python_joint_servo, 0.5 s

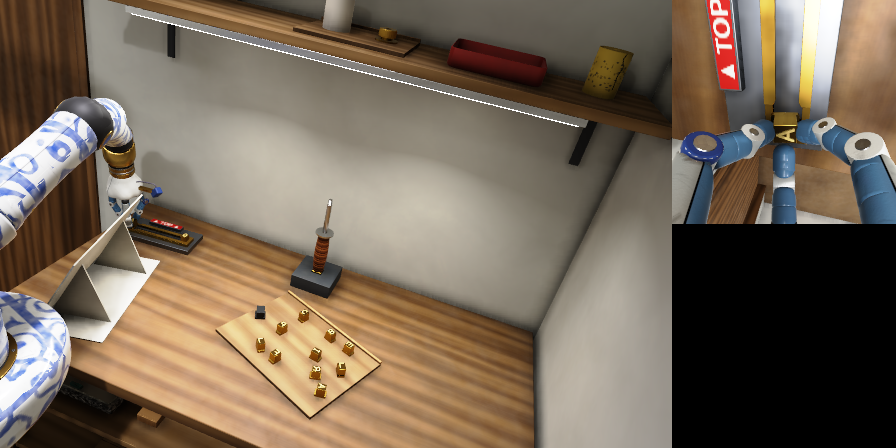R joints -19 67 31 62 -38 50 -120, 598 352 45, 14 7 -99, -98 12 -13, 14, tips 0 -16 147, 15 10 147, -9 5 145. Torso joints 553. Base. Camera -107 -689 801, 75 43 -50, 57 -80 17
arm.servo_j([-0.327, 1.173, 0.532, 1.082, -0.664, 0.878, -2.096])
arm.gripper.move(0.014)
arm.move_thumb(0.000, -0.016, 0.147)
arm.move_index(0.015, 0.010, 0.147)
arm.move_middle(-0.009, 0.005, 0.145)
torso.move(0.553)
base.move(0.000, 0.000, 0.000)

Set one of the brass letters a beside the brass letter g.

arm.servo_j([-0.374, 1.312, 0.571, 0.774, -0.600, 1.152, -2.228])
arm.gripper.move(0.000)
arm.move_thumb(0.000, -0.012, 0.145)
arm.move_index(0.012, 0.004, 0.145)
